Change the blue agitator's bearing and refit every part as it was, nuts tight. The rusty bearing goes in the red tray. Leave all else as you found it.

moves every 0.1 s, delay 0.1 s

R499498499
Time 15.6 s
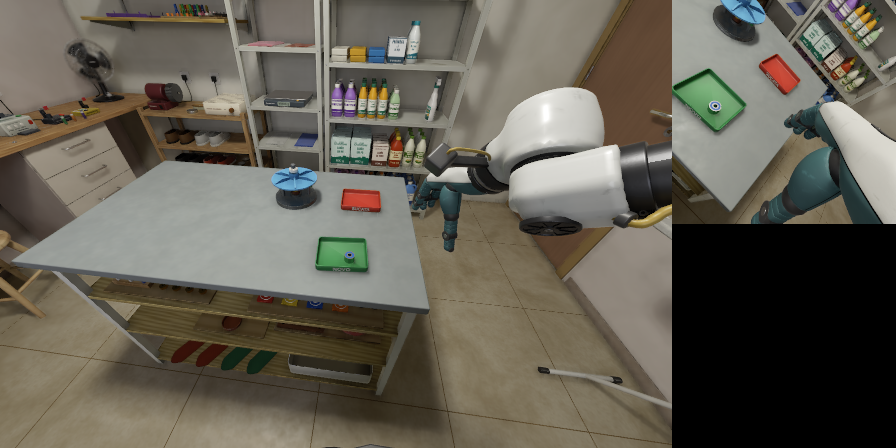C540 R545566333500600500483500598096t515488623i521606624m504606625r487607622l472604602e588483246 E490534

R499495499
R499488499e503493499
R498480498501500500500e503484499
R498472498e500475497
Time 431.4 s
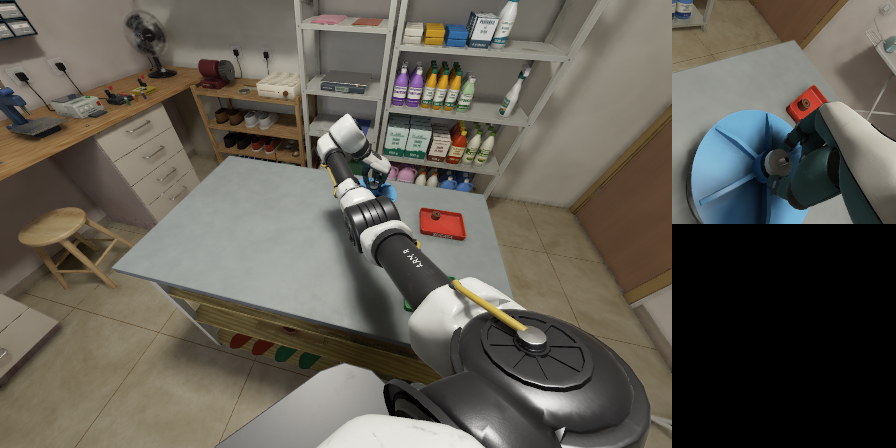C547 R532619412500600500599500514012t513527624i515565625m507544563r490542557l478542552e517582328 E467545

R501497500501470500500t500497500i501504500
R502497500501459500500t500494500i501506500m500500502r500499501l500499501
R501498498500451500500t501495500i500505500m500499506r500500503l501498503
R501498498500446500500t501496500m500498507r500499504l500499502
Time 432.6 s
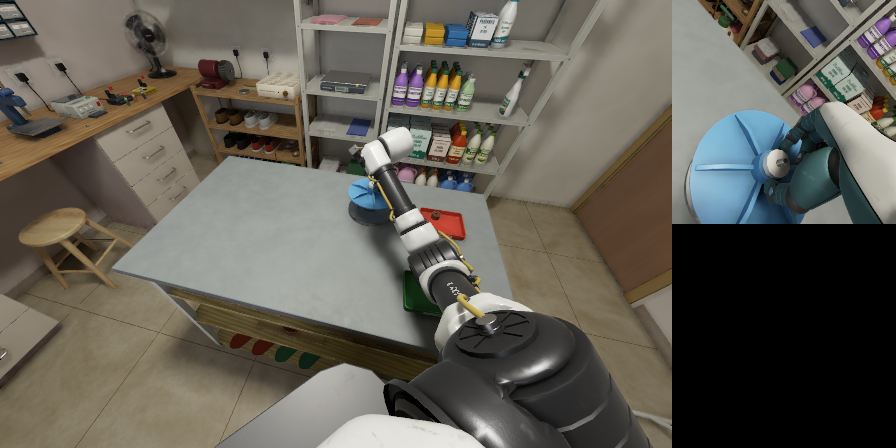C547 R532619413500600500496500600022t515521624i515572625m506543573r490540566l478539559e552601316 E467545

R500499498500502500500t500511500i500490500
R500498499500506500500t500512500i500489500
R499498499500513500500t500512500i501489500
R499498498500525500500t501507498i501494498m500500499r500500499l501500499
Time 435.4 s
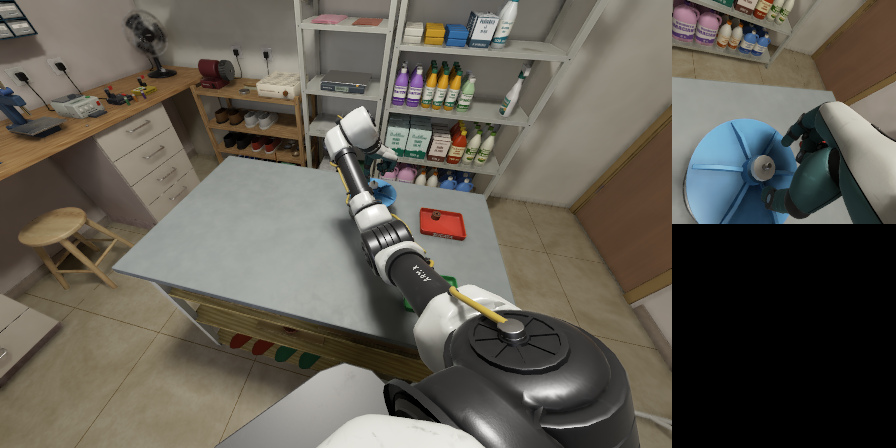C547 R532608411500600500580500559033t515513624i515579625m506544573r490540565l479538558e526593324 E467545

R500476488500485499500l500501501
R500479489500486499500
R499483491500489500500
R499488493500492500500
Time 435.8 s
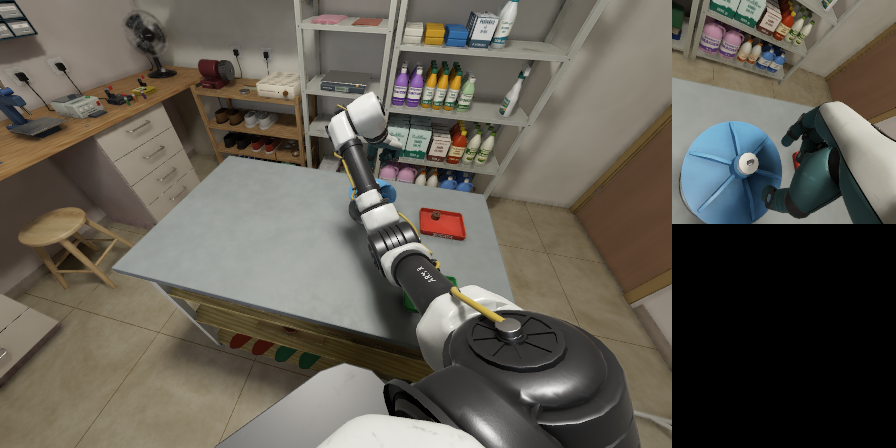C547 R532599408500600501568499573032t515514624i515579625m506544574r490540566l479539559e530594323 E467545

R499492496
R499496498500498500500
hold
hold
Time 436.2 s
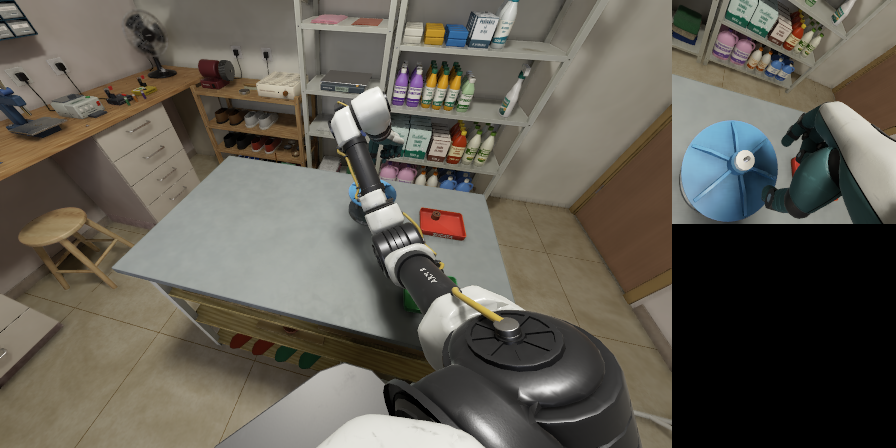C547 R532596406500600501562499578032t515514624i515579625m506544574r490540566l479539559e532595323 E467545

hold
R500498498 E507500
E528500
E560500
E594500
E623500
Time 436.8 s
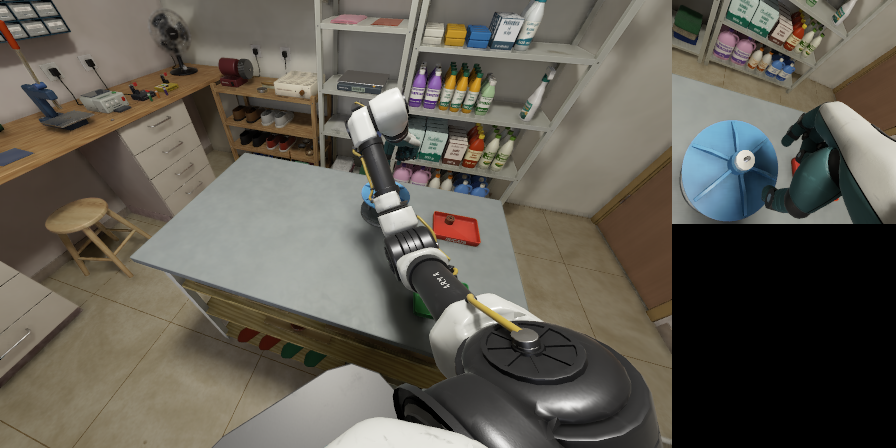C547 R549596402500600501569499572032t515514624i515579625m506544574r490540566l479539559e541595319 E473545

E640500
E645500
E637500
E616500
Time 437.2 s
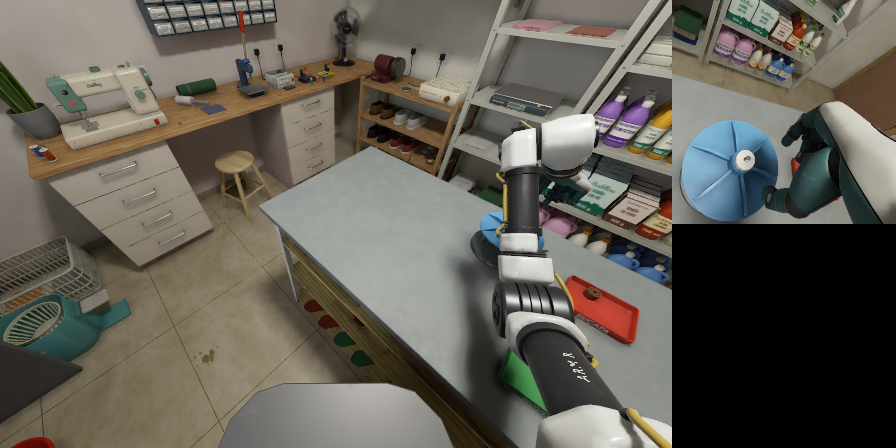C547 R634596350501600500597499525032t515514624i515579625m506544574r490540566l479539559e583595283 E504545

E585500
E549500
hold
hold
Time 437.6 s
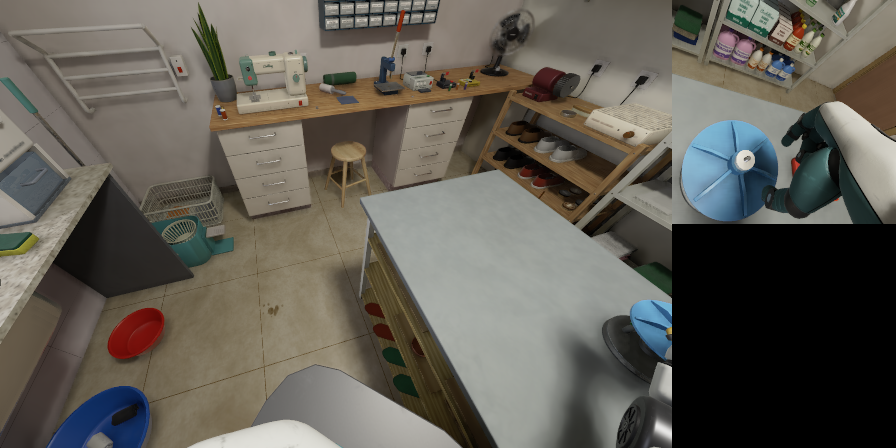C547 R672596284501600500599499483032t515514624i515579625m506544574r490540566l479539559e599595244 E528545

hold
hold
hold
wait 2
B502503499
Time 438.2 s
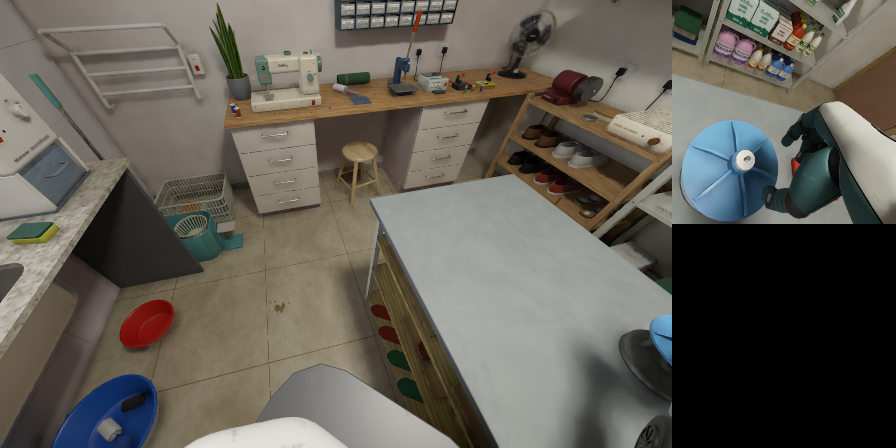C547 R673596279501600500598499481032t515514624i515579625m506544574r490540566l479539559e599595241 E530545

B505509497
B508515494
B511520492
B514525490
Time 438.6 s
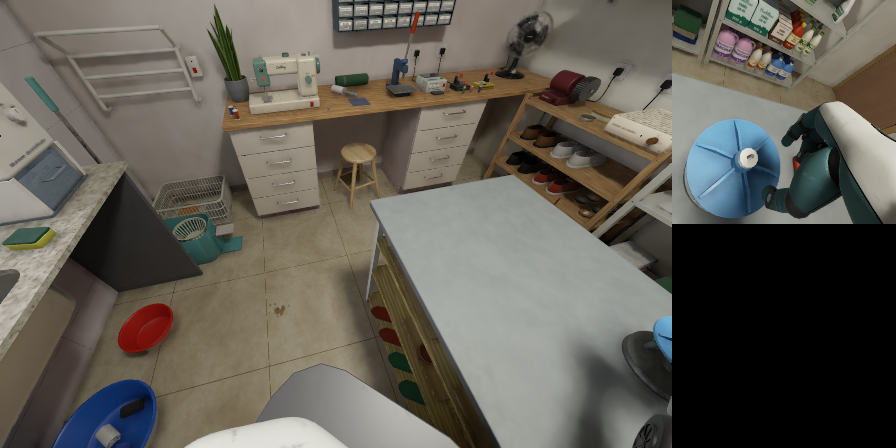C546 R673596280501600500598499480032t515514624i515579625m506544574r490540566l479539559e599595242 E530545

B517530489
B520536487
B522540485
B524543483
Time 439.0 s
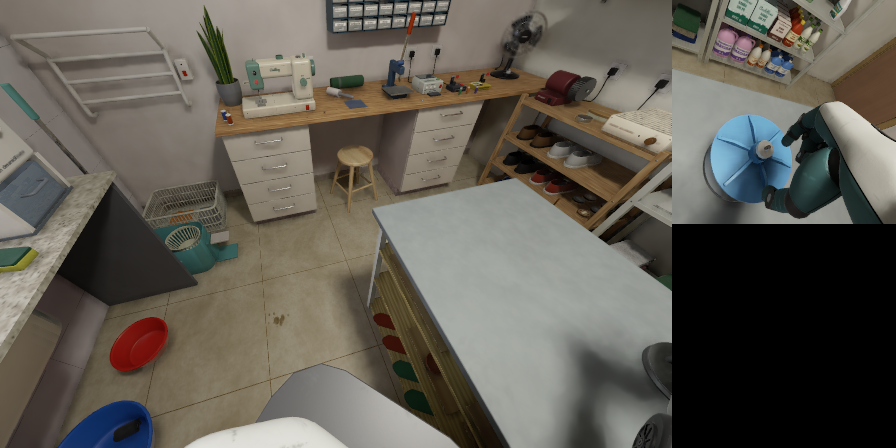C547 R673596280501600500598499481032t515514624i515579625m506544574r490540566l479539559e600595241 E530545

B527548481
B529551480
B532555479
B533557479
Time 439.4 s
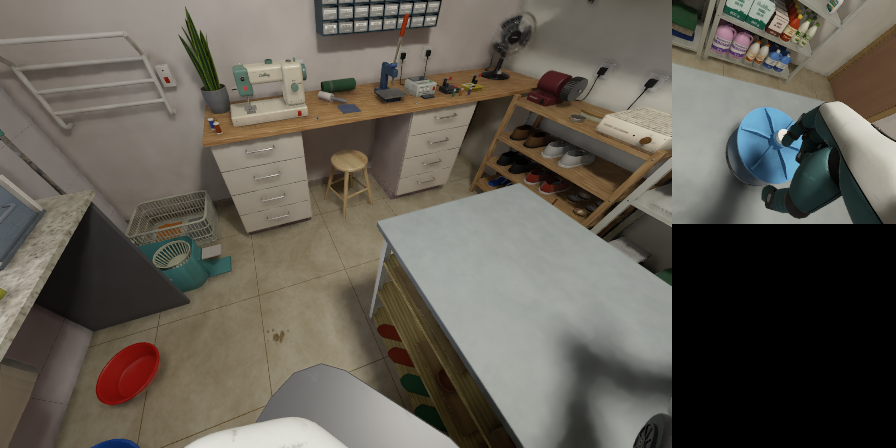C547 R673596280501600500598499481032t515514624i515579625m506544574r490540566l479539559e601595240 E530545

B534560477
B535562476
B536563476
R499498499 B537564476
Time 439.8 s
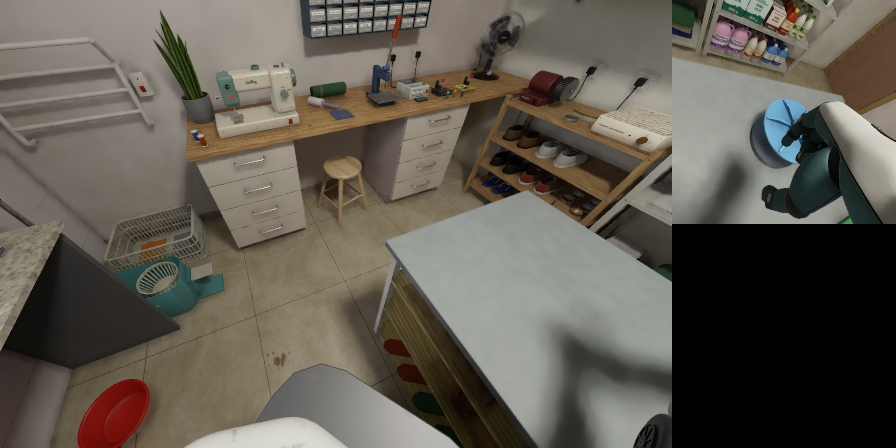C547 R673596280501600500598499481032t515514624i515579625m506544574r490540566l479539559e601595239 E530545

B537565475
B537564475
B537563475
B536563476
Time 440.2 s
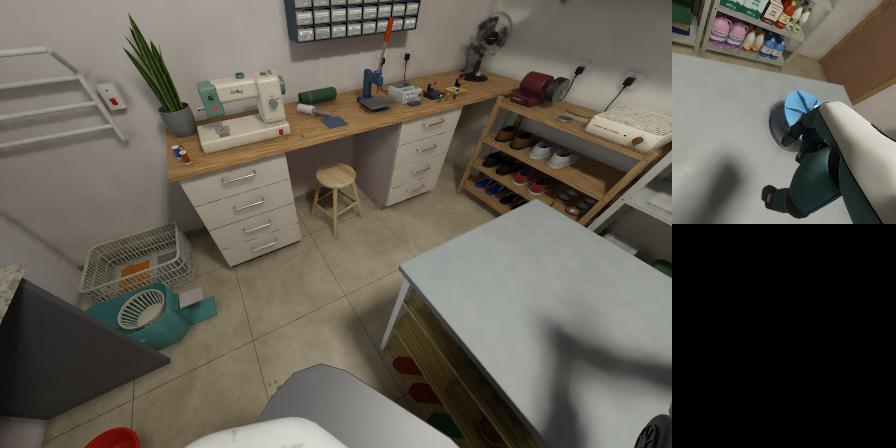C547 R673596280501600500598499481032t515514624i515579625m506544574r490540566l479539559e602595239 E530545

B535562476
B534560477
B534558477
B532555479
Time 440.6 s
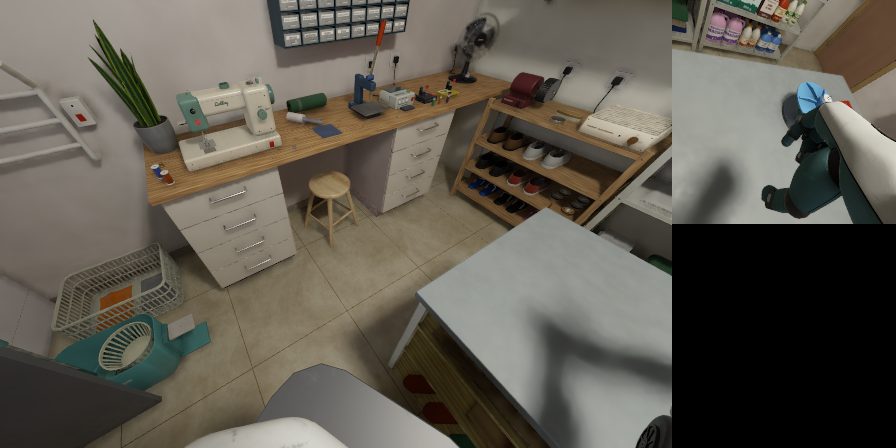C547 R673596279501600500598499480032t515514624i515579625m506544574r490540566l479539559e602595239 E530545

B530553480
B527549481
B525545483
B523541484
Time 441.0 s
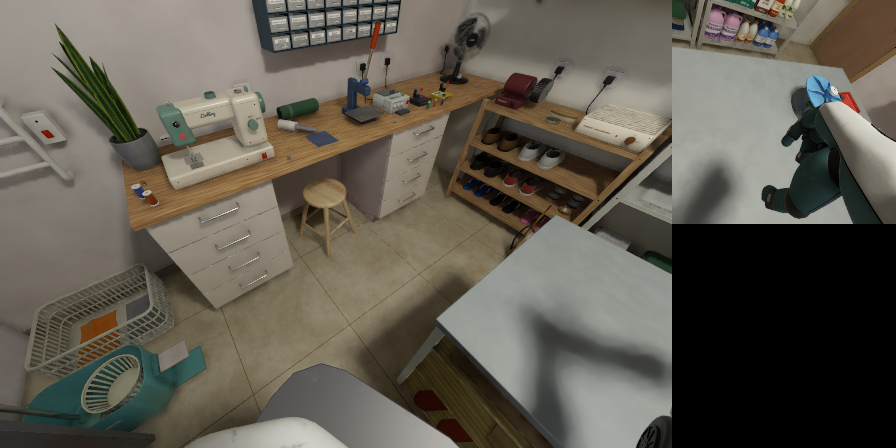C547 R674596279501600500598499481032t515514624i515579625m506544574r490540566l479539559e601595239 E530545

B521537486
B518532488
B515528490
B512522491
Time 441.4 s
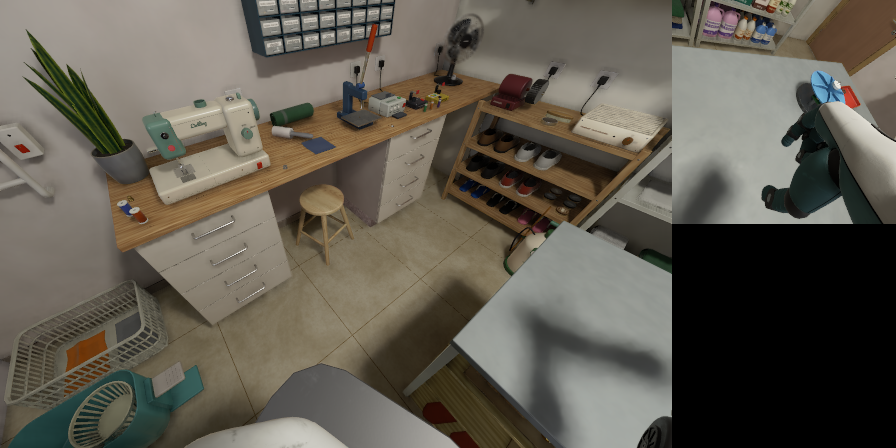C547 R674596279501600500598499480032t515514624i515579625m506544574r490540566l479539559e601595239 E530545

B509516493
B506511496
B503506498
B502504498
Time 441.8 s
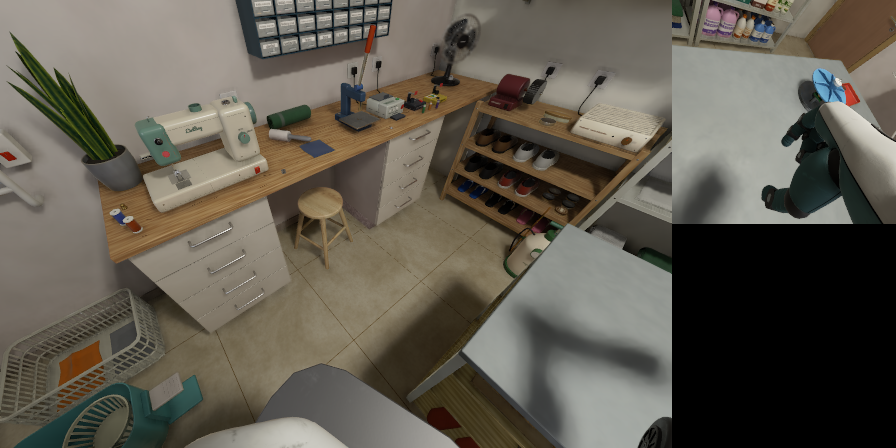C547 R674596279501600500598499481032t515514624i515579625m506544574r490540566l479539559e600595240 E530545

B505507497
B510515494
B516524491
B521531487
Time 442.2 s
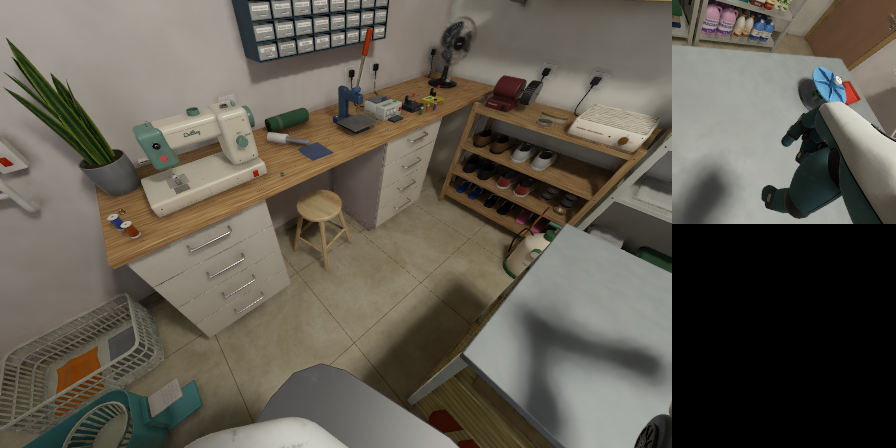C546 R673596280500600501598500480032t515514624i515579625m506544574r490540566l479539559e599595243 E530545

B525538485
B529544482
B532548481
B535551479
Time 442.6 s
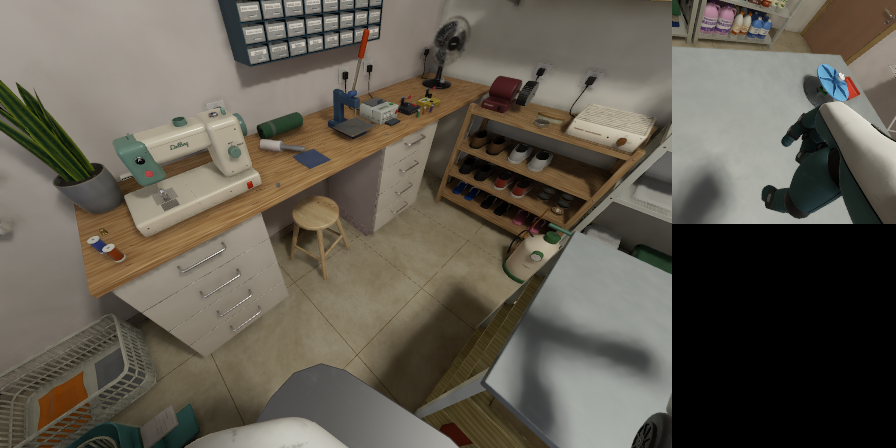C547 R673596280501600500598499481032t515514624i515579625m506544574r490540566l479539559e600595240 E530545

B538555477
B539558476
B539558477
B540558477
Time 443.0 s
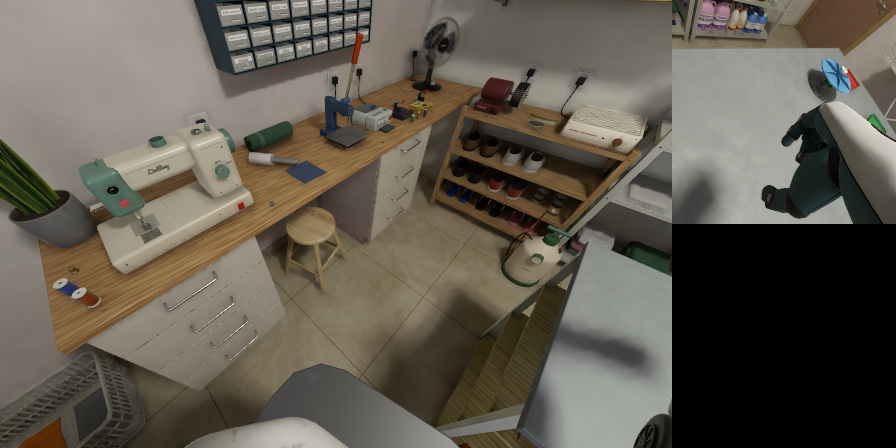C547 R673596280501600500598499481032t515514624i515579625m506544574r490540566l479539559e601595239 E530545

B539557477
B537555477
B535552478
B532547481
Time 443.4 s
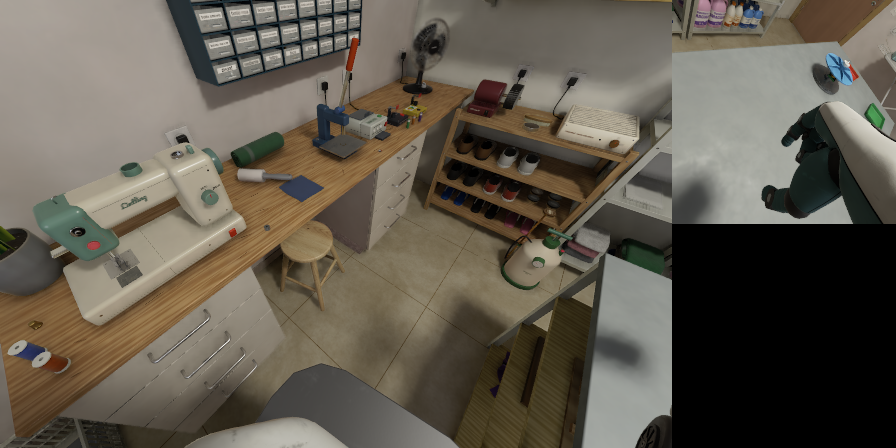C547 R673596279501600500598499481032t515514624i515579625m506544574r490540566l479539559e601595239 E530545

B528542483
B524536485
B520530488
B514522491
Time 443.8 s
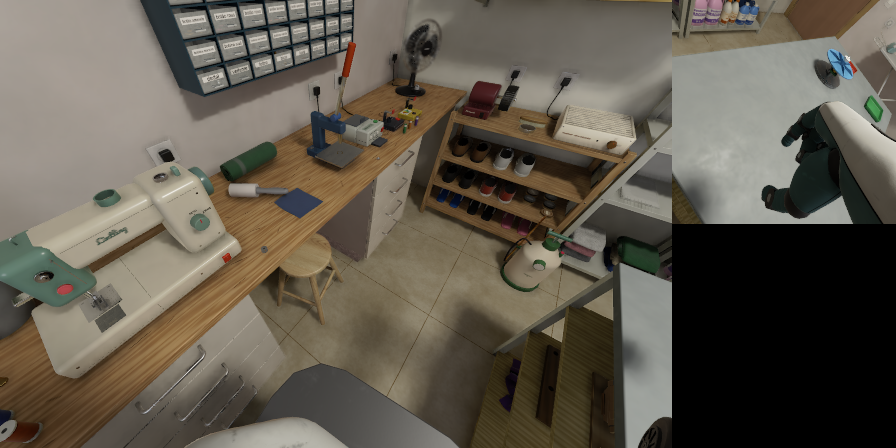C547 R674596279501600500598499480032t515514624i515579625m506544574r490540566l479539559e601595239 E530545

B509515494
B504506497
hold
hold
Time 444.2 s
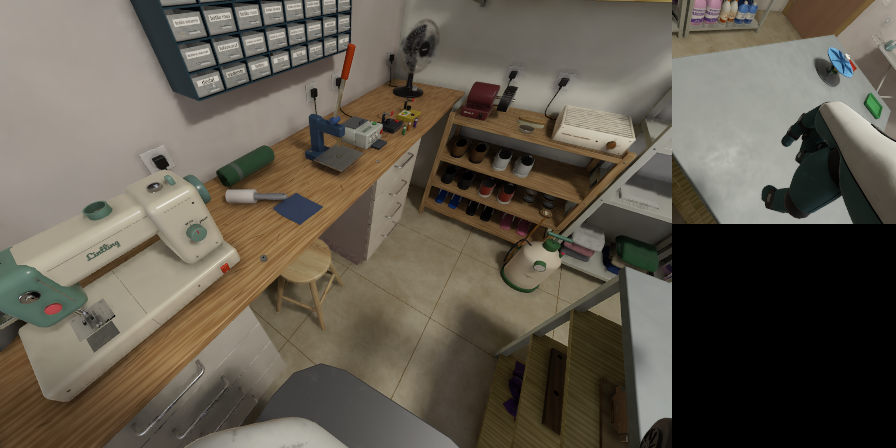C547 R674596278501600500598499480032t515514624i515579625m506544574r490540566l479539559e600595240 E530545

hold
hold
hold
hold
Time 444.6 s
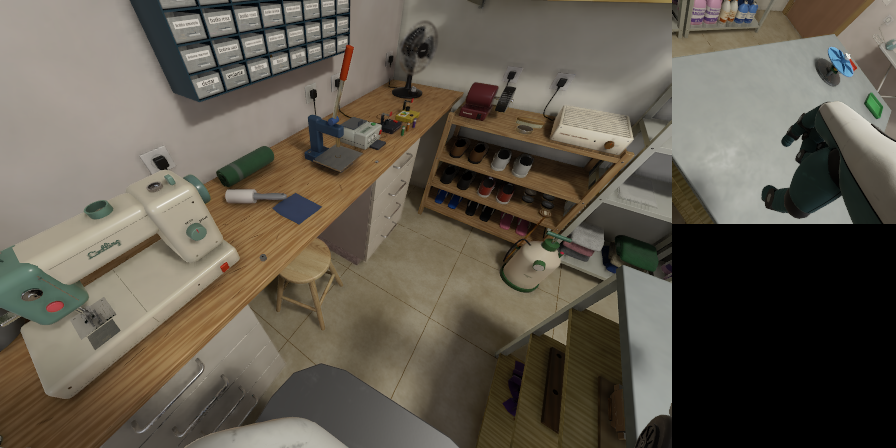C547 R673596280501600500598499481032t515514624i515579625m506544574r490540566l479539559e599595242 E530545

hold
hold
hold
hold
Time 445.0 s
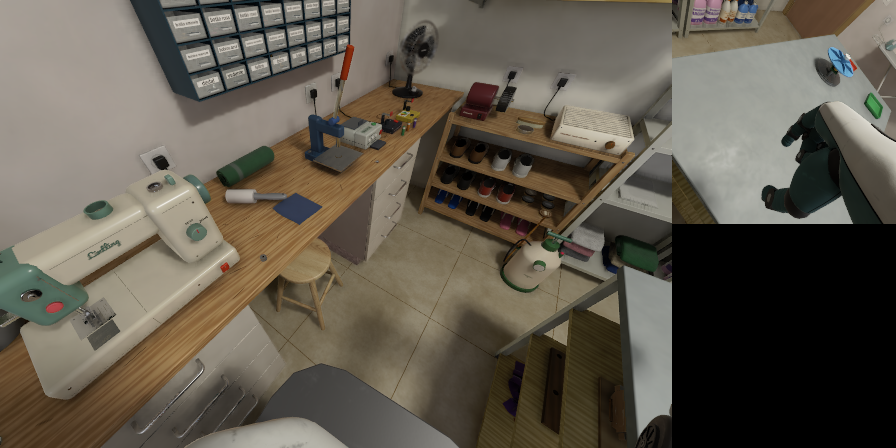C547 R673596279501600500598499481032t515514624i515579625m506544574r490540566l479539559e599595241 E530545

hold
E487502
E460505
E425509
E395513
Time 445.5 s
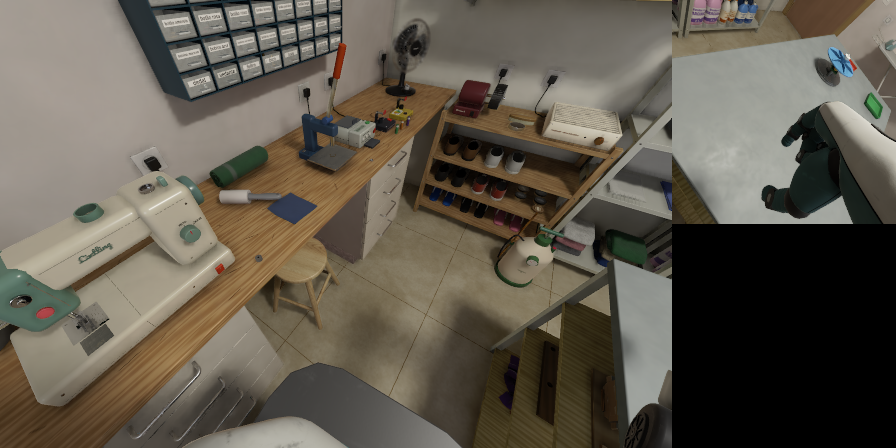C547 R670596288501600500599499485032t515514624i515579625m506544574r490540566l479539559e598594247 E527545

E380515
E382514
E403511
E437507
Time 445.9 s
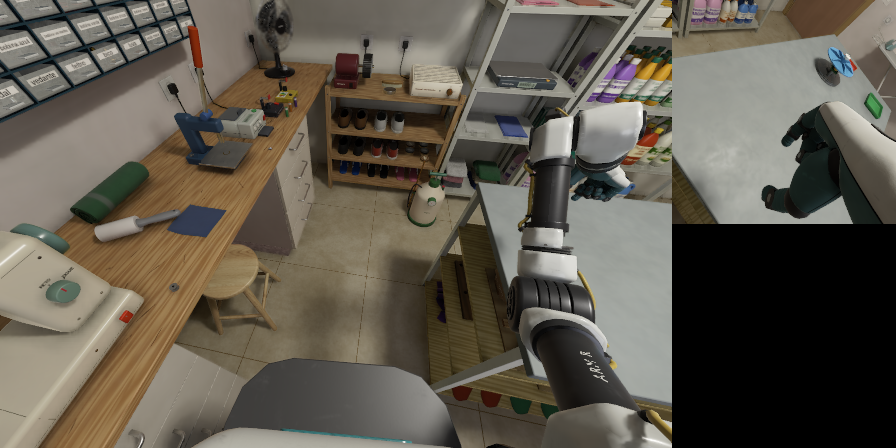C551 R625595359500600500595499531032t515514624i515579625m506544574r490540566l479539559e580593290 E501549

hold
hold
hold
hold
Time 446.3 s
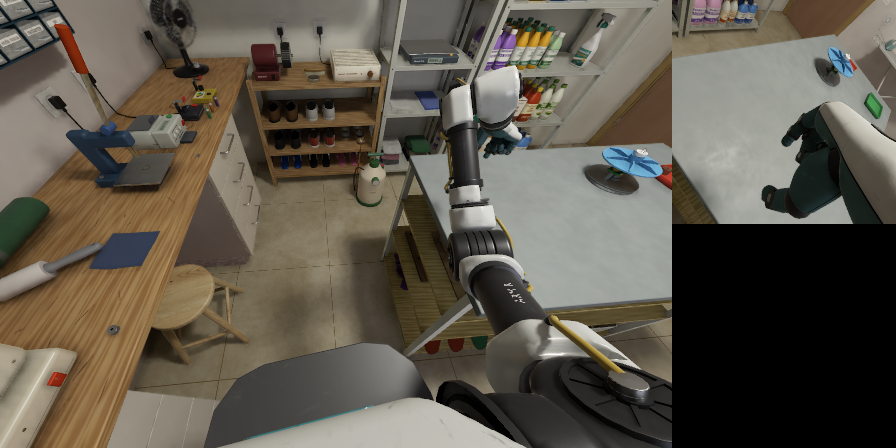C552 R594594384500600501586499551032t515514624i515579625m506544574r490540566l479539559e565593306 E488550

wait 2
E499500
E487499
E463496
E431493
E398489
